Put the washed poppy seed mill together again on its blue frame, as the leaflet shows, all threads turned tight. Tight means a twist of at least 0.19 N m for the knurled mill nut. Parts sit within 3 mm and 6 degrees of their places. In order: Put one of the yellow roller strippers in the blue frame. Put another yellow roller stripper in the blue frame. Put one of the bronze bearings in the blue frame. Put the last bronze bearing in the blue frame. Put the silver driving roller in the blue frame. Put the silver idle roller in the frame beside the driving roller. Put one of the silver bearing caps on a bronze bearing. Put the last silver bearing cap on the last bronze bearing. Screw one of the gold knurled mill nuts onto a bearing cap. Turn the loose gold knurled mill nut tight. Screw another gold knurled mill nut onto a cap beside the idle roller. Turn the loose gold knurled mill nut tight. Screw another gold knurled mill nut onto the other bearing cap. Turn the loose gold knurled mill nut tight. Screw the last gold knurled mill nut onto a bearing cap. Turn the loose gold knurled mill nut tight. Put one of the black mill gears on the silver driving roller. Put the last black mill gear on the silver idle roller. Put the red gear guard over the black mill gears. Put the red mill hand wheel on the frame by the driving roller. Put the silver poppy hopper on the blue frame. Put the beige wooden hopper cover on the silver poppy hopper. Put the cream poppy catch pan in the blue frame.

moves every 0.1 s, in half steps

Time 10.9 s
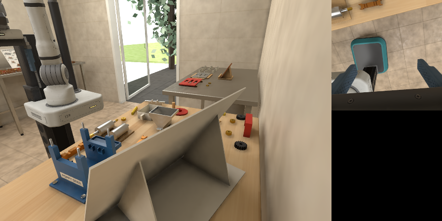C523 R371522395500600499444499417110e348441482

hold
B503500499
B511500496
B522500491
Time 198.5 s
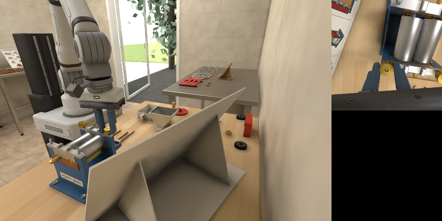C523 R453560364501600501405500530023e410447425

R498498501499628503500
R498498501499628503500
R498498501499614503500
R498498501501590502500
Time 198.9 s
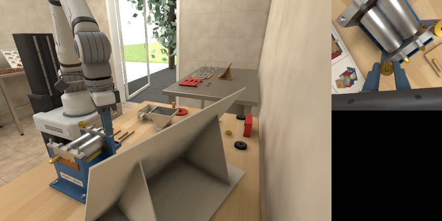C523 R453560364501600500458500591023e409447425

R498498501501572502500
R498498501501566502500
R498498501501564502500
R498498501501564502500
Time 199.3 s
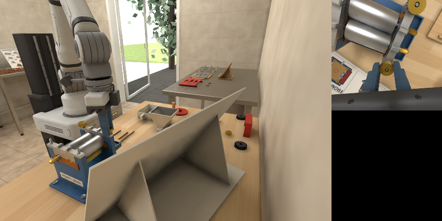C523 R453560364501600500503500600023e409447425

R498498501501564502500
R498498501501566502500
R498498501501552502500
hold
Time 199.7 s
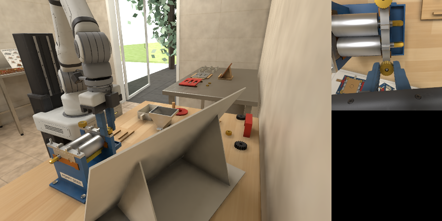C523 R453560364500600500541500591023e410447425

hold
hold
R498498501500516500500
R498498501500530500500
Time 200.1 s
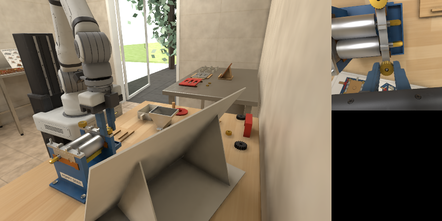C523 R453560364500600500547500588023e410447425

R498498501501538502500
R498498501501534502500
R498498501500522500500
R498498501500510500500
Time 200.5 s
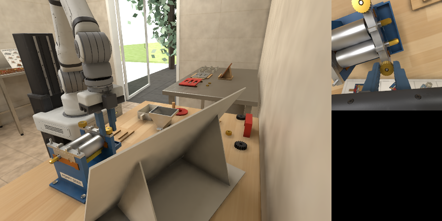C523 R453560364500600500564500577023e410447425

hold
hold
R498498501500500500510
R498498501500500500509
hold
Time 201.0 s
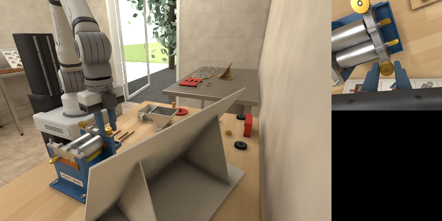C523 R453560364500600500564500577030e410447425

hold
R500500500500492500500
R500500500502456499500
R500500500502416499500
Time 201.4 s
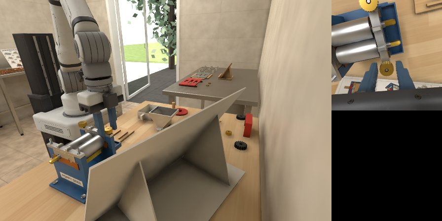C523 R453560364500600501548499588032e409447425

R500500500500394500500
R500500500499390498500
R500500500501390497500
R500500500502390499500
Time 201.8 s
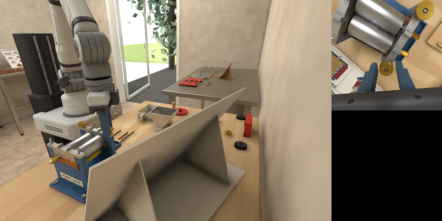C523 R453560364501600501474499597032e409447425

R500500500500390500500
R500498500499390498500
R500498500501390497500
R500500500502390499500
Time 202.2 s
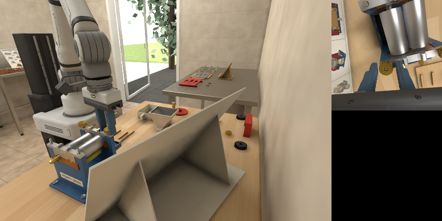C523 R453560364500600501414500551032e409447425

R500500500500390500500
R500500500499396498500
R500498500499432498500
R500500500500472500500
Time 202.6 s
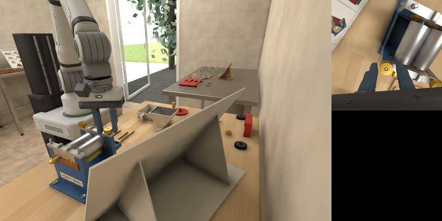C523 R453560364500600500400500495032e409447425

R500500500
R498500501500500500468
hold
R500500500
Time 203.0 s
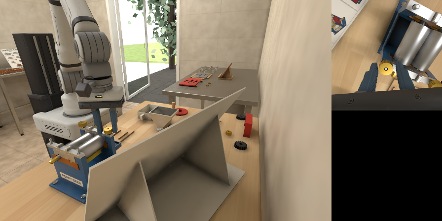C523 R453560364500600500400500494027e409447425

hold
hold
hold
R499500498500506500500
R499500498501540502500
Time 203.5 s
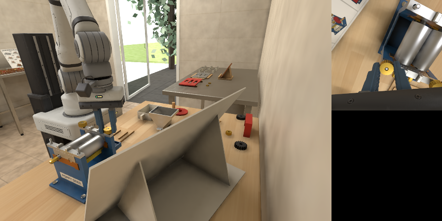C523 R453560364500600500400500495024e409447425

R499500498501576502500
R499500498501596502500
R497500499499600503500
R497500499499602503500
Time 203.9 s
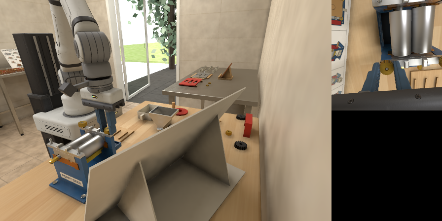C523 R453560364501600501414500552024e410447425

R497500499499602503500
R497500499501602502500
R497500499501600502500
R496500501501588502500
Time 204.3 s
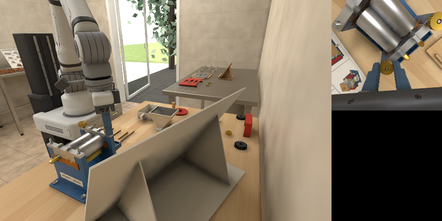C523 R453560364501600500468500595024e409447425

R496500501502576503500
R497500502502568503500
R497500502502566503500
R497500502501566502500
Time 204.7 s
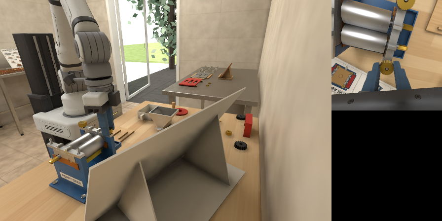C523 R453560364501600500517500599024e410447425

R497500502501562502500
R497500502501540502500
hold
hold
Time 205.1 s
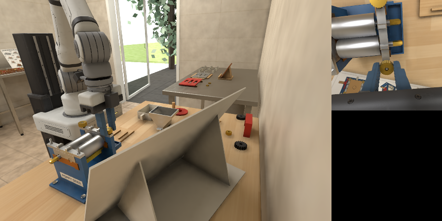C523 R453560364501600500545499589024e409447425

hold
R497500502501514502500
R497500502501530502500
R497500502501538502500
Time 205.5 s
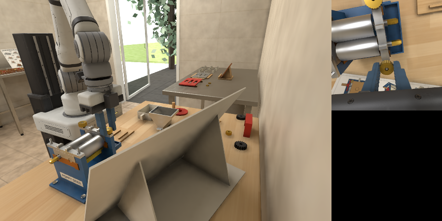C523 R453560364501600500553499585024e410447425

R497500502501536502500
R497500502501522502500
hold
R497500502501502502500
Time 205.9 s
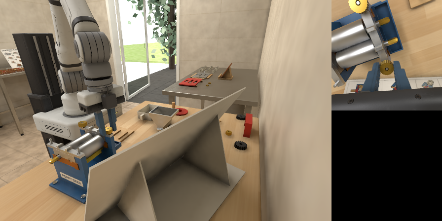C523 R453560364501600500566499575024e410447425

hold
hold
R497500502501500502510
R497500502501500502508
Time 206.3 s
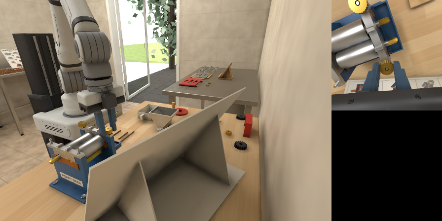C523 R453560364501600500566499575026e410447425

hold
hold
R500498500500474500500
R500498500500430500500
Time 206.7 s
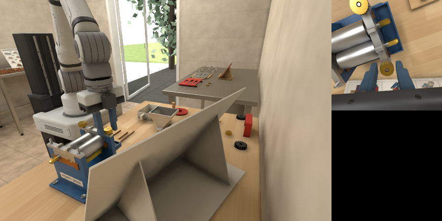C523 R453560364500600501562499578032e410447425

R500500500501394497500
R501500502501382497500
R500500500501380497500
R500498500499378498500
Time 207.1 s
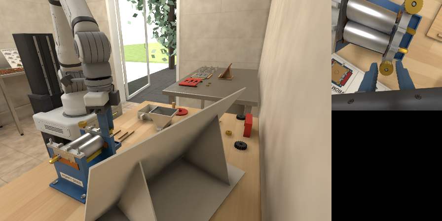C523 R453560364501600501490499599032e409447425

R500500500500378500500
R500500500500380500500
R500500500502380499500
R500500500501380497500
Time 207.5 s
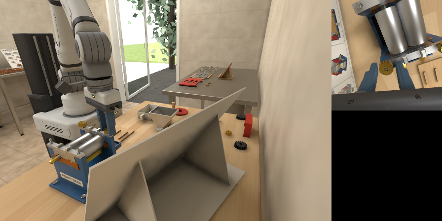C523 R453560364500600501419499558032e410447425

R500500500501378497500
R500500500499378498500
R500500500499380498500
R500500500500380500500
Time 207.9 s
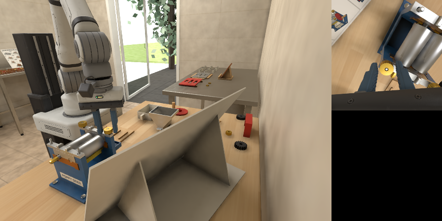C523 R453560364500600500403501478032e410447425

R498498501500380500500
R500500500500378500500
R500500500501378497500
R500500500501380497500
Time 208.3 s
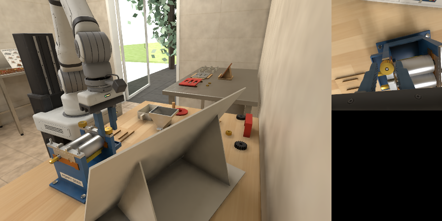C523 R453560364500600501452501412032e410447425

R500500500501380497500
R500498500500378500500
R500500500500378500500
R500500500499380498500
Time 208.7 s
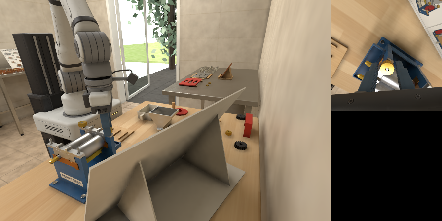C523 R453560364500600501534501406032e410447425

R498500501499380498500
R498498501499380498500
R500500500501378497500
R500500500502378499500
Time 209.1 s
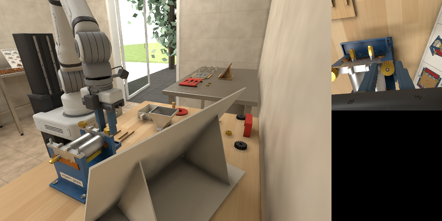C523 R453560365500600501593500463032e409447425

R499500498500404500468
R500500500500450500500
hold
hold
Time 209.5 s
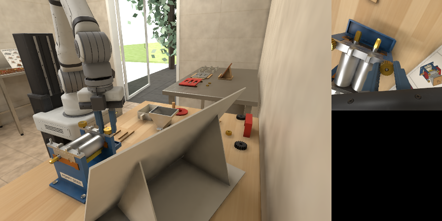C523 R453560364500600501600500506024e410447425

R498500501500526500500
R498500501500570500500
R498500501500604500500
R498500501499618503500
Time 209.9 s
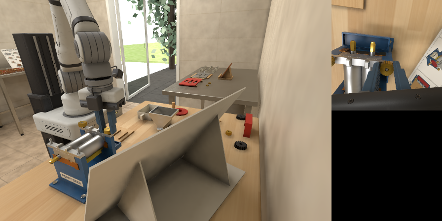C523 R453560364500600501594500467023e410447425

R498500501499620503500
R498500501499620503500
R498500501501618502500
R498500501501618502500
